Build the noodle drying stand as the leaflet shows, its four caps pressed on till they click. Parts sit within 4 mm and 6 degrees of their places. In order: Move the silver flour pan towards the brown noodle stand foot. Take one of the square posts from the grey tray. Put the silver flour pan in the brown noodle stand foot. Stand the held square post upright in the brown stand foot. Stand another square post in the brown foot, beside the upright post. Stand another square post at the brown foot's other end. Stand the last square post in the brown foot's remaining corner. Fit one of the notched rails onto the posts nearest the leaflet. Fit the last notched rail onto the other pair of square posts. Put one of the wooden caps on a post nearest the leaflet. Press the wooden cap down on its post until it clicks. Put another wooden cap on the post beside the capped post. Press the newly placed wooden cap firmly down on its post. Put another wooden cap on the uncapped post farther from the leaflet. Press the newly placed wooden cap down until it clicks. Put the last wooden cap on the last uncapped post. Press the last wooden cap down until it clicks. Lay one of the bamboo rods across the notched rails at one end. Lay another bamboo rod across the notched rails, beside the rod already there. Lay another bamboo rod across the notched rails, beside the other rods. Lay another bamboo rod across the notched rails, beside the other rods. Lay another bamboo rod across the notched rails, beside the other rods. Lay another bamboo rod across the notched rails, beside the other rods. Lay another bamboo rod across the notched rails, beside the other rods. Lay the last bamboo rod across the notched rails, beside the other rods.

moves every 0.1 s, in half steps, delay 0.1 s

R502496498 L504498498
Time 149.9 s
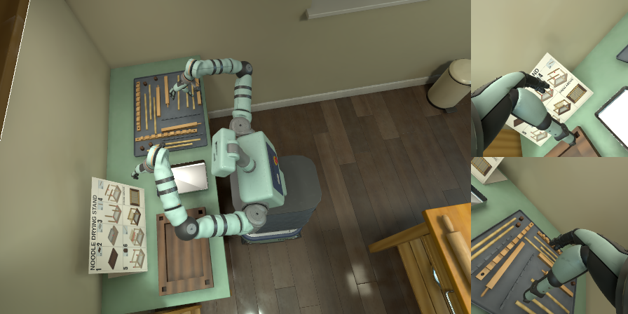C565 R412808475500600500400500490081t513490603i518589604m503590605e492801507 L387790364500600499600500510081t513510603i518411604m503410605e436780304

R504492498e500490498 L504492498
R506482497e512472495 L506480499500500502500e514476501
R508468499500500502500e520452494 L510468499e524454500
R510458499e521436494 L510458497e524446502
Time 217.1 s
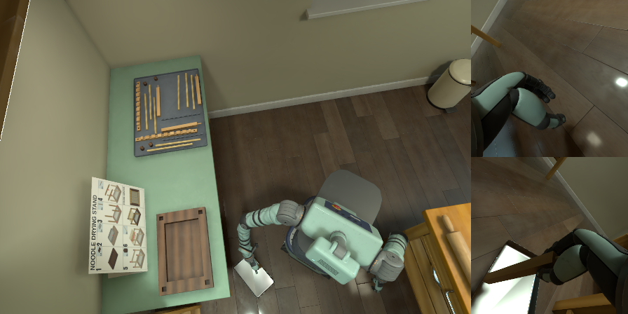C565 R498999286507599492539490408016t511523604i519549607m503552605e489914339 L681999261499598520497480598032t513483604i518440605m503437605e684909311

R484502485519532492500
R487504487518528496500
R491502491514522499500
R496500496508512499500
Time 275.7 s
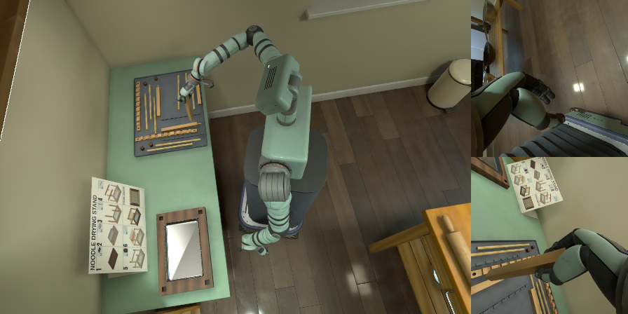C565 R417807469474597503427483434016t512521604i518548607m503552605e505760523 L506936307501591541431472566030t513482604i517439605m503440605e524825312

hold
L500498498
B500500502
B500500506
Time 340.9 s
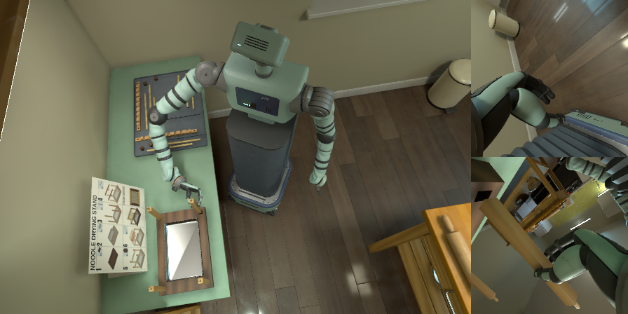C565 R431834342521495402598506521016t514521605i518550606m503549609e392783433 L590937404461591511419472448030t513482604i517439605m503440605e589825423

R503502506494498499500
R503504506
R500508504
R500510502
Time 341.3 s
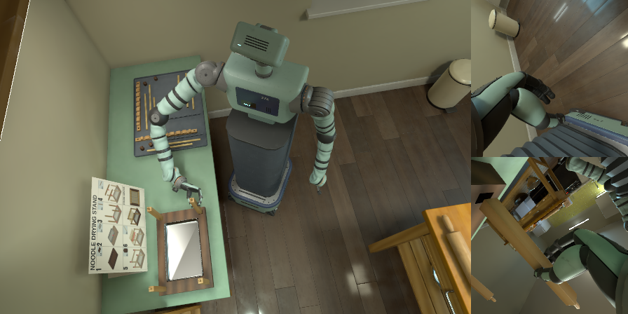C565 R431836343522492403597506522016t514521605i518550606m503549609e393785433 L590937404461591511419472448030t513482604i517439605m503440605e589825423

R502512502
R500516502
R500518502
R502520502
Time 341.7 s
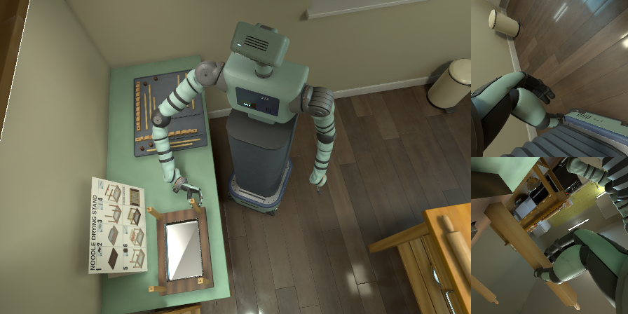C565 R431840343522492403597506522016t514521605i518550606m503549609e395787432 L590937404461591511419472448030t513482604i517439605m503440605e589825423

R500518502
R500512502
R500506502
hold
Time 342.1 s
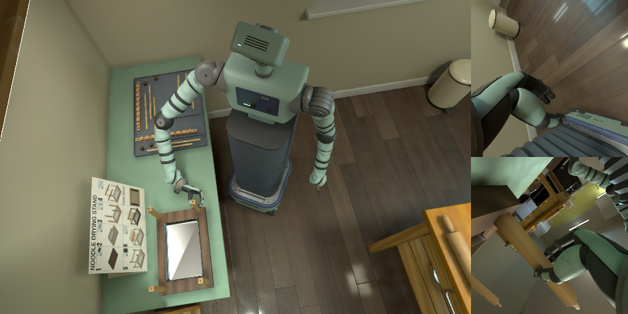C565 R431844343522492403597506522016t514521605i518550606m503549609e397790431 L590937404461591511419472448030t513482604i517439605m503440605e589825423

hold
Rt499506499i500497499m500496499
R500498502t500502500i500499500m500499500
Rt500499500i500501500m500501500
Rt500499500i500501500
Rt500498500i500502500m500502500
R500496504t500498500i500503500m500503500
R498498518t500495499i500506499m501506498
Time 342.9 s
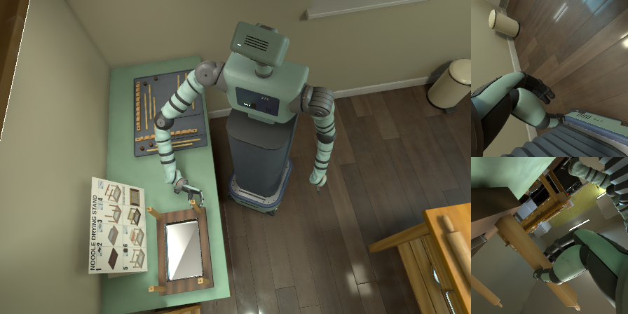C565 R431844343522492403597506522019t513519606i518552606m503550610e398791431 L590937404461591511419472448030t513482604i517439605m503440605e589825423

R492500537498500502500t500494499i500508500m501513498
R481500554495504507500t500497499m501510496
R473498567491508513500t499501499m500505497
R463498576486514523500t499504500i500501500
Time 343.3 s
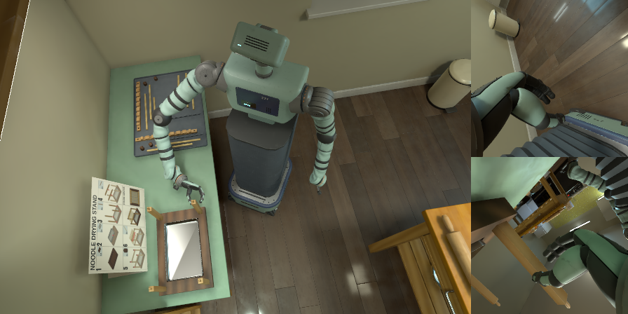C565 R429845351521491403598508520033t513514605i518559605m503561607e394789437 L590937404461591511419472448030t513482604i517439605m503440605e589825423

R456498583481520534500
R452498587478524542500m500499500
R448498588479524548500
R446498588479522552500
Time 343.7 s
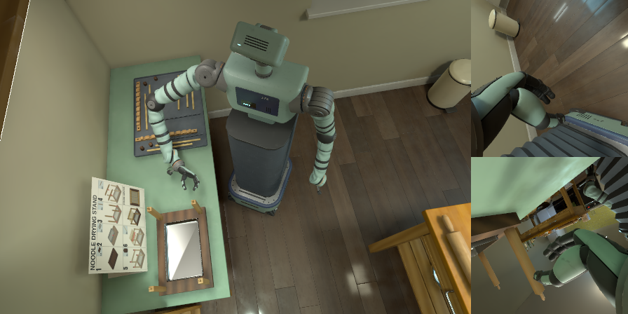C565 R419845368509483402594534503030t512518605i518560606m503561605e386784456 L590936405461591511419472448030t513482604i517439605m503440605e589825423

R446500588481522556500
R446500586488520558500
R446500586492516557500
R446502586494514559500e505470572
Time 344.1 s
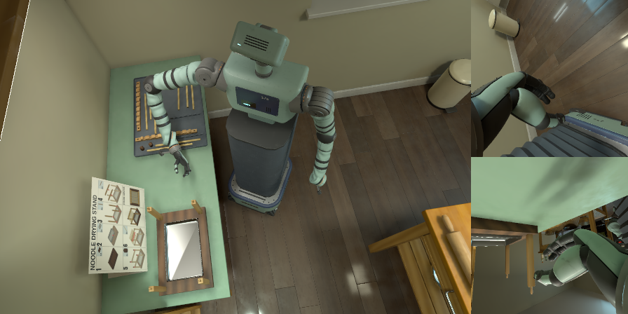C565 R406845388503474404570569483030t512518605i518560606m503560605e384778475 L590936405461591511419472448030t513482604i517439605m503440605e589825423

R444502586496512561500e509470569
R444500584500508560500
R446502584504506562500
R446502584508504561500
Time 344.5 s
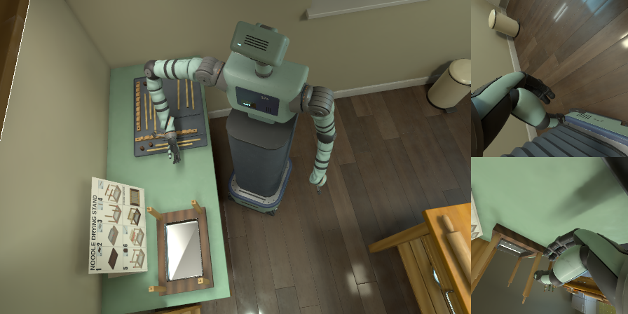C565 R394846407507474404531592477029t512518605i518560606m503560605e385770490 L590936405461591511419472448030t513482604i517439605m503440605e589825423

R446500584512502559500
R446500582514500559500
R446502582518498559500
R448502582522494558500
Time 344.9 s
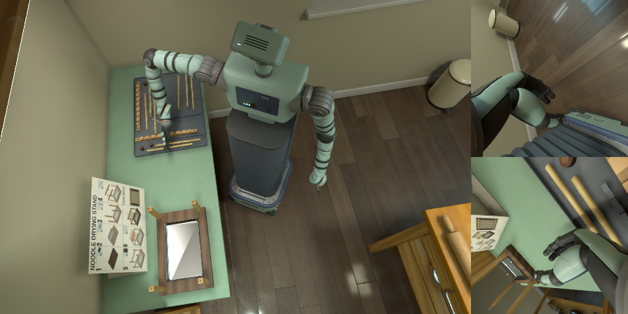C565 R382847427515488402485598486029t512518605i518560606m503560605e387761498 L590936405461591511419472448030t513482604i517439605m503440605e589825423

R448500580524492556500
R448500580525490554500
R448502580529488551500
R448502580533486549500
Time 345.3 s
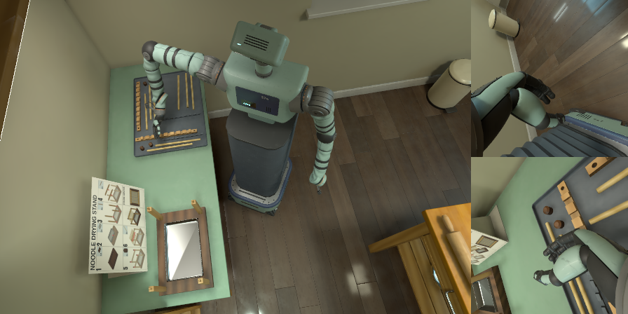C565 R370848445521514403446584501029t512518605i518560606m503560605e388753501 L590936405461591511419472448030t513482604i517439605m503440605e589825423

R447502578535484549500
R447502578537482547500
R449502577540482542500
R451504575542482540500
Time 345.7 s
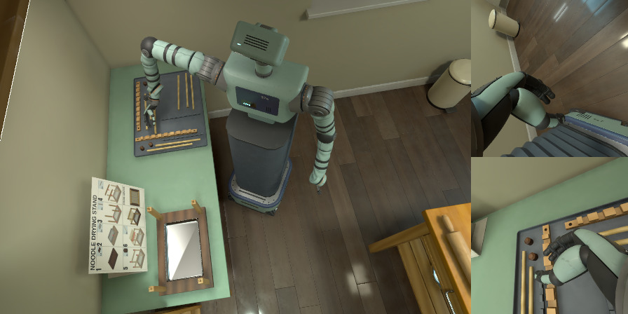C565 R358850464521547414418557511029t512518605i518560606m503560605e388748501 L590936405461591511419472448030t513482604i517439605m503440605e589825423

R449506575544478538500
R449506573548478533500
R449506573549478531500
R449508573549476529500
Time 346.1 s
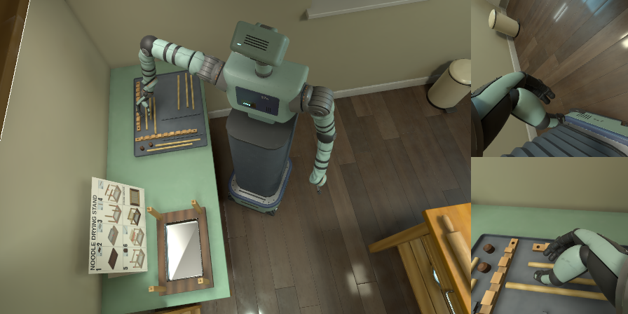C565 R346853482516578439404527510029t512518605i518560606m503560605e388747501 L590936405461591511419472448030t513482604i517439605m503440605e589825423

R451510573551474527500
R453512571551476523500
R454512567548478519500
R459510554544480514500
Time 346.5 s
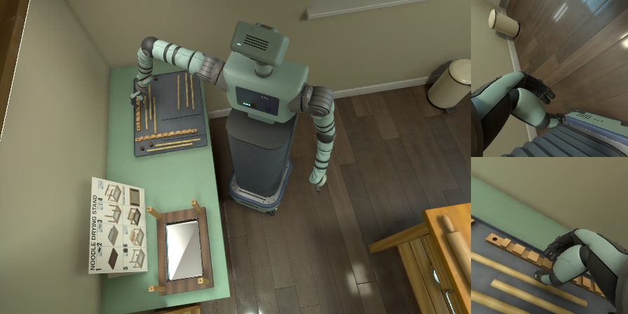C565 R335857500506597475400506497029t512518605i518560606m503560605e388750502 L590936405461591511419472448030t513482604i517439605m503440605e589825423

R470512543535486511500
R482518524519492506500
R495524507
R500516498
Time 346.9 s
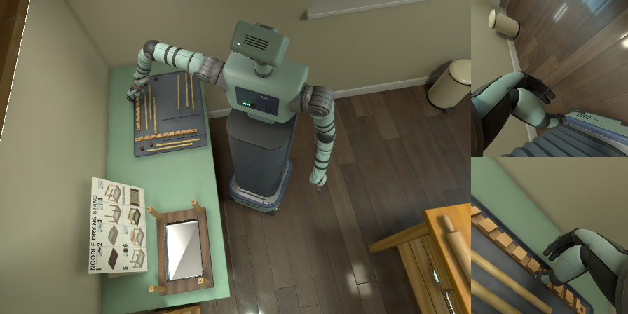C565 R328860511500600499401500486029t512518605i518560606m503560605e389756503 L590936405461591511419472448030t513482604i517439605m503440605e589825423

hold
hold
hold
R502490496t500503500i500498500m500499500
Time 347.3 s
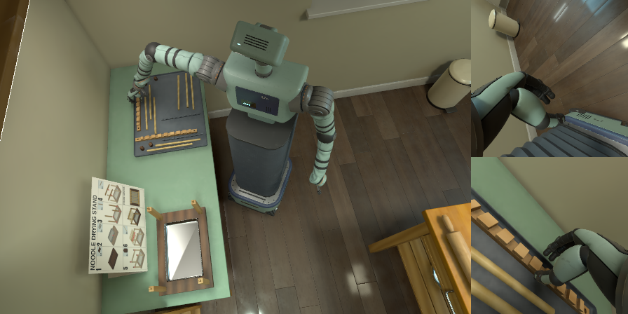C565 R328863511500600500401500486029t512518605i518560606m503560605e389759503 L590936405461591511419472448030t513482604i517439605m503440605e589825423

R502484496t501508498i500494499m500497499
R504482496502500500500t500503500i500498500m500499500
R502484496t500499500m500499500
R502500498t500497500
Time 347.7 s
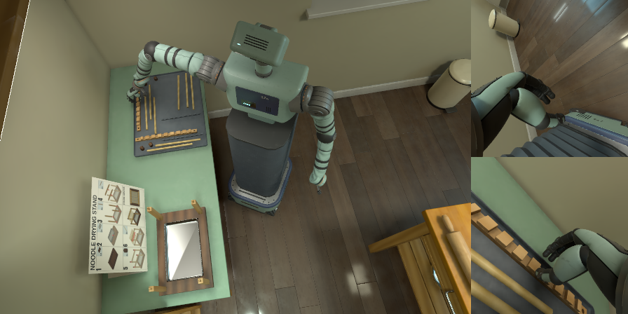C565 R328860510500600500401500486022t513523604i518556605m503558605e389756502 L590936405461591511419472448030t513482604i517439605m503440605e589825423

R502516498t500498500
R502514498
hold
hold
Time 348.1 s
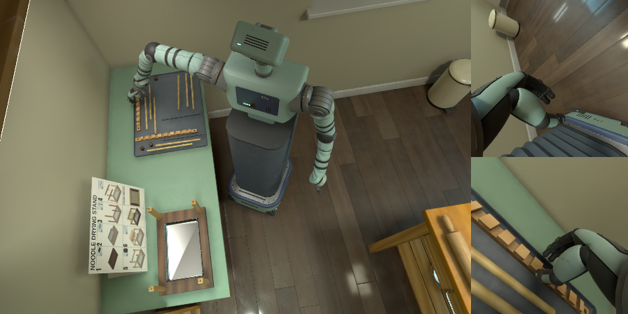C565 R328863510500600500401500486025t513520604i518558605m503558605e389758503 L590936405461592511419472448030t513482604i517439605m503440605e589825423

R502496498
R502498498498500504500
R502508496496498517500
R502520496495498531500
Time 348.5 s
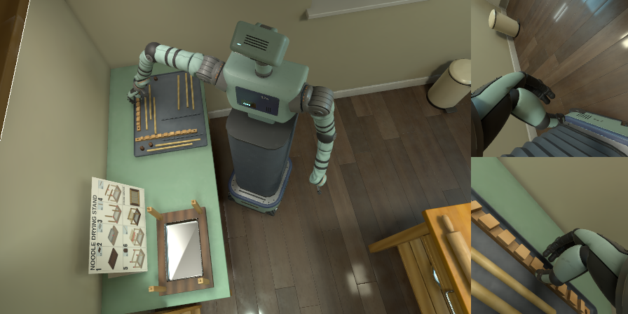C565 R328863510497600499401497486025t513520604i518558605m503558605e389758503 L590936405461591511419472448030t513482604i517439605m503440605e589825423

R502526500494500537500
R504524502495500535500
R508516501498500522500
R508506501
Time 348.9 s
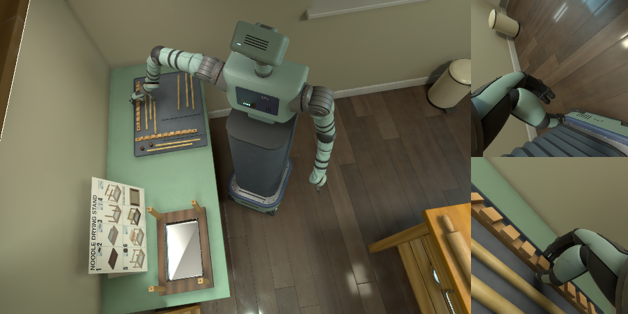C565 R328869510474596496405473486025t513520604i518558605m503558605e392768506 L590936405461591511419472448030t513482604i517439605m503440605e589825423

R512500499
R514498499
R508498499501500492500
R502502498502500482500
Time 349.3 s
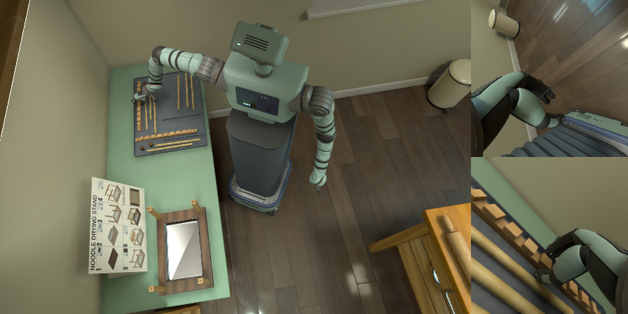C565 R330870510473596496405472486026t513520604i518558606m503558605e393769507 L590936405461591511419472448030t513482604i517439605m503440605e589825423

R498504496503500472500
R498504496505500467500
R498502498505500473500
R498500498504500483500t500498501
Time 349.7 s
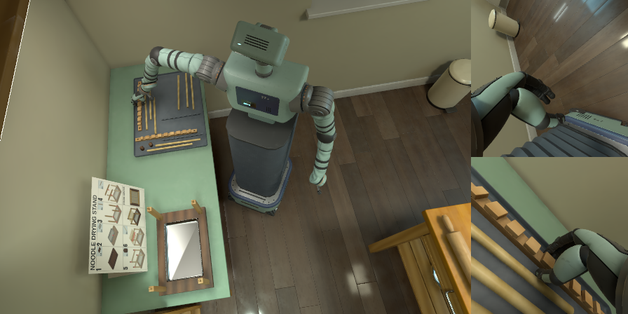C565 R330871510493600498401493485024t512522604i518558606m503558605e391767505 L590936405461591511419472448030t513482604i517439605m503440605e589825423

R498498500503500492500
hold
Rt500497501
hold
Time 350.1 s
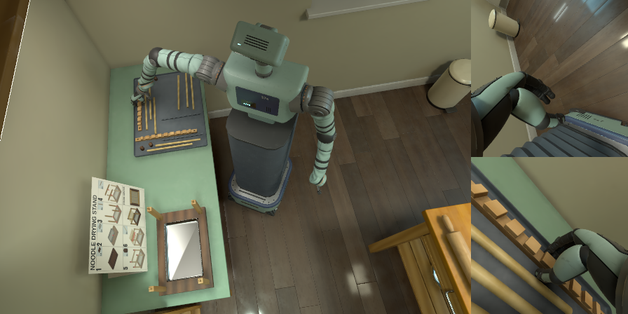C565 R329871510499600500401499485024t513522605i518558606m503557605e391767503 L590936405461591511419472448030t513482604i517439605m503440605e589825423

Rt501506500i500494500m500496500
Rt501513500m500493501
Rt501519498i500494500m500492500
Rt502522496i499493499m500498500
Rt502524493i499492498m500499498
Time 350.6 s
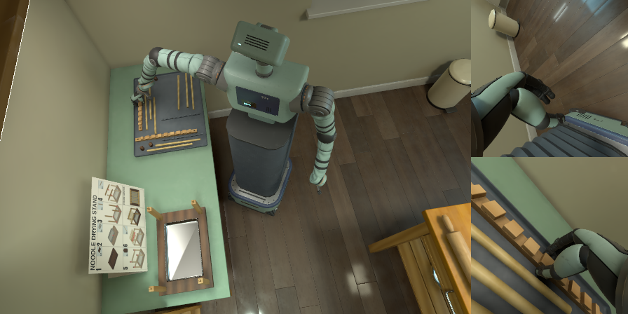C565 R330871510499600500401499485016t513526606i518554606m503554607e391767503 L590937405461591511419472448030t513482604i517439605m503440605e589825423

Rt501522492i499490496m500499496
Rt500516494i499488496
Rt499510495m501495495
Rt498506496m501493497
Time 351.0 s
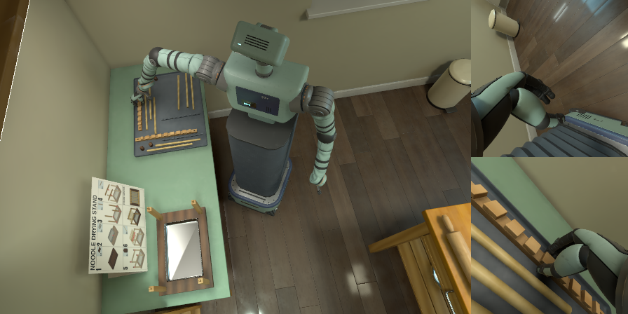C565 R330871510499600500401499485015t513528606i517556606m503557604e391767503 L590936405461591511419472448030t513482604i517439605m503440605e589825423

Rt498504495m501492498
Rt498506495m500491501
hold
Rt499507500m499503502
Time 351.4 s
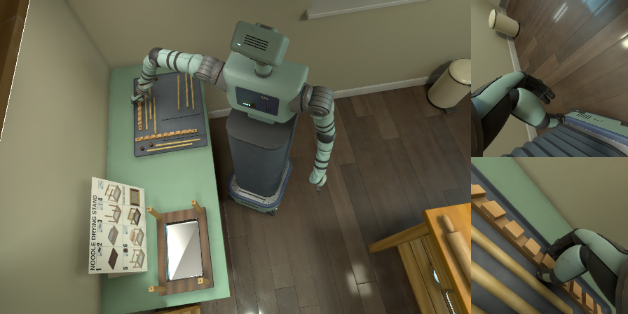C565 R329871510499600500401499485016t511523603i517551605m504552604e391767503 L590936405461592511419472448030t513482604i517439605m503440605e589825423

Rm499506502
R502494498i500493498m498509501
R502488498m499504500
R500476498m500501499
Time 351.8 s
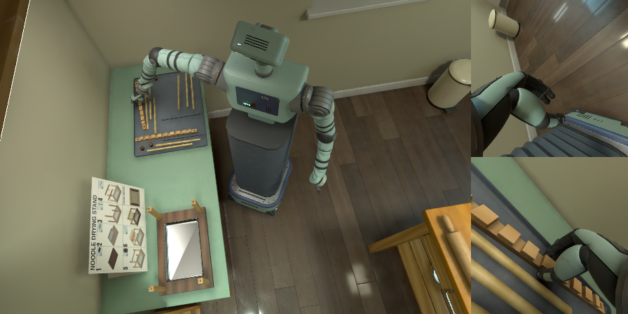C565 R329871510499600500401499485019t510523605i517551605m503558606e391767503 L590936405461591511419472448030t513482604i517439605m503440605e589825423

R500462498t502507500m501497499
R502450498
R504446498
R504464496
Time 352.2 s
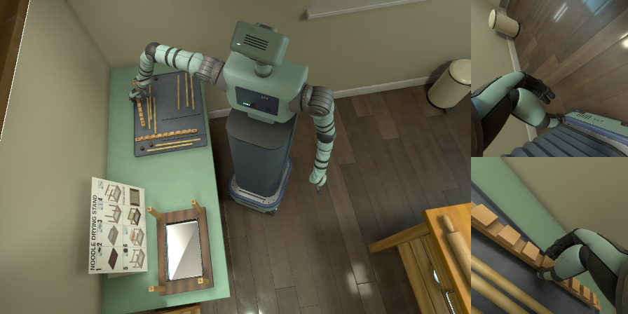C565 R329863510498600500401498485018t509523606i517550605m503556605e389759503 L590936405461592511419472448030t513482604i517439605m503440605e589825423

hold
hold
hold
hold
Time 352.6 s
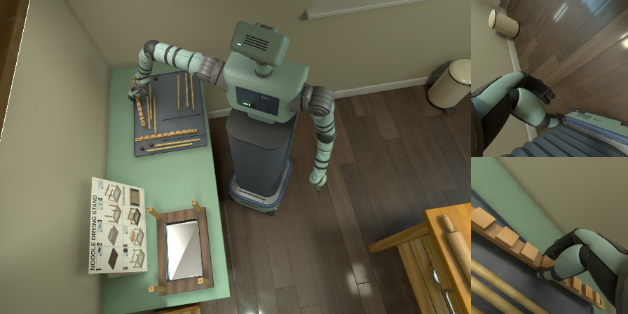C565 R329860510499600500401499485017t509523606i517550605m503556605e389755503 L590936405461592511419472448030t513482604i517439605m503440605e589825423

R502474498
R502456498
R504452498
R502454498
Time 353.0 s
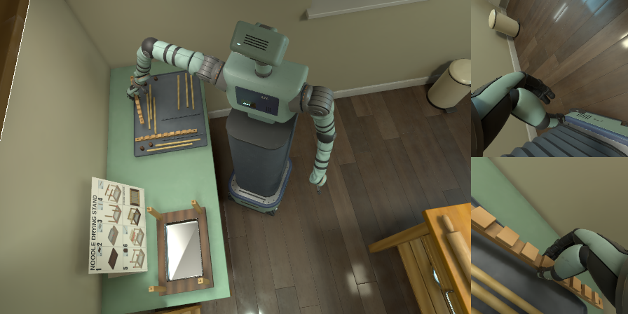C565 R329855510498600500401498485017t509523606i517550605m503556605e388750502 L590936405461591511419472448030t513482604i517439605m503440605e589825423

R502472498
R502490498
hold
hold
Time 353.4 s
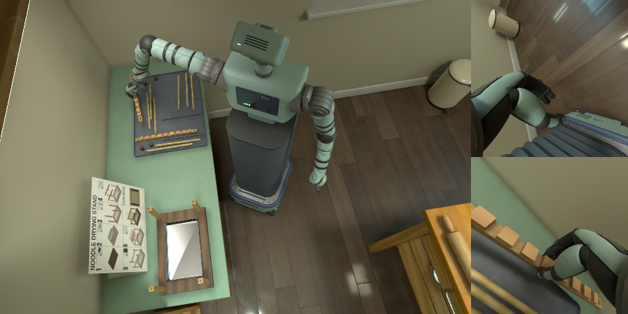C565 R329850510499600500401499485017t509523606i517551605m503556605e388745500 L590936405461591511419472448030t513482604i517439605m503440605e589825423

hold
B505503500
B513508500
B522513500
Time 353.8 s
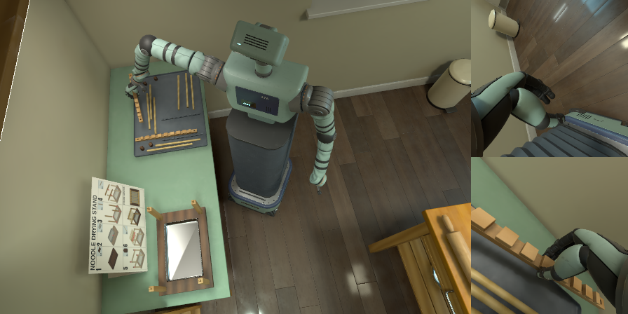C565 R330851509499600499401499485017t509523606i517551605m503556605e388745499 L590936404461592510419471448030t513482604i517439605m503440605e589825422

B530518501
B538522501
B545526501
B550530501
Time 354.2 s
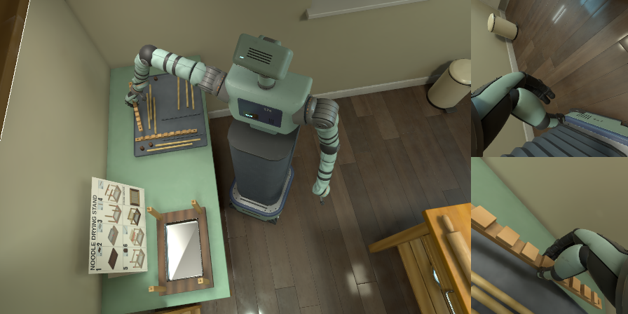C565 R332850491499600500401499485017t509523606i517550605m503556605e390745484 L593936386461591510419472448030t513482604i517439605m503440605e591825407

B553532501
B555533501
B557533501
B556532501
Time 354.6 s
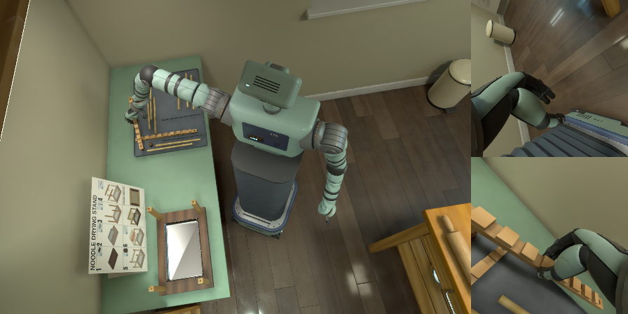C565 R336850463499600500401499485017t509523606i517550605m503556605e394745457 L597936359461591510420472448030t513482604i517439605m503440605e595825381

B552531501
B548529501
B543526501
B537522501
